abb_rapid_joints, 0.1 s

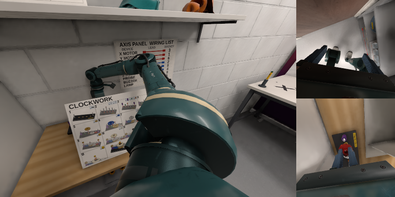R joints 108 64 -124 74 103 -76 144, 487 -493 900, -1 0 -100, -66 75 0, 16. L joints 4 27 -48 115 18 -90 60, 292 112 664, 10 -6 -99, 13 -99 7, 110. Torso joints 365. Base. Head -72 34. Camera 57 -84 1311, 25 -79 -57, -95 -31 0
T_ROB_R: MoveAbsJ [108.4,64.3,-123.8,73.6,102.7,-76.4,143.8], vmax, fine, tool0;
T_ROB_R: g_MoveTo 16.5;
T_ROB_L: MoveAbsJ [3.6,27.2,-47.7,114.6,18.1,-89.7,60.2], vmax, fine, tool0;
T_ROB_L: g_MoveTo 110.0;
Set_torso [365.1];
Set_base [0.0,0.0,0.0];
Set_head [-72.2,34.5];

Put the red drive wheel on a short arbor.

T_ROB_R: MoveAbsJ [104.1,62.0,-123.3,71.5,103.4,-72.6,145.3], vmax, fine, tool0;
T_ROB_R: g_MoveTo 0.0;
Set_base [-0.1,0.1,0.0];
Set_head [-72.1,34.5];
